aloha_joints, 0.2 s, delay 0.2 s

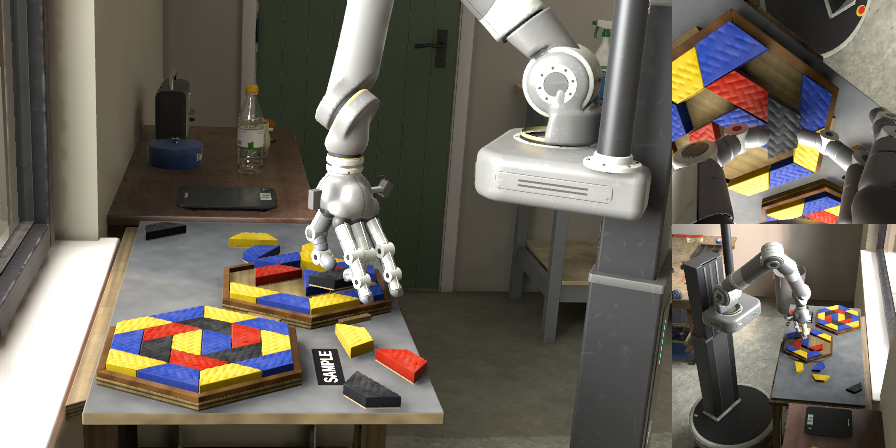R joints -1 42 48 130 -72 40 -62, 344 277 901, 0 0 -100, -85 52 0, 33, tips 0 -30 158, 30 113 165, 0 27 160, -30 114 166. Torso joints 835. Base. Camera -270 1809 1465, 36 -89 -28, -92 -39 5
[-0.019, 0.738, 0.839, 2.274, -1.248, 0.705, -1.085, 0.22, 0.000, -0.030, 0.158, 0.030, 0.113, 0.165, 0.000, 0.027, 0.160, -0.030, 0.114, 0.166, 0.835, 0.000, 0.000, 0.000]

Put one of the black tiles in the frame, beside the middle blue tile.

[-0.046, 0.762, 0.801, 2.269, -1.284, 0.680, -1.045, 0.12, 0.000, -0.028, 0.157, 0.030, 0.113, 0.166, 0.000, 0.025, 0.159, -0.030, 0.114, 0.166, 0.835, 0.000, 0.000, 0.000]
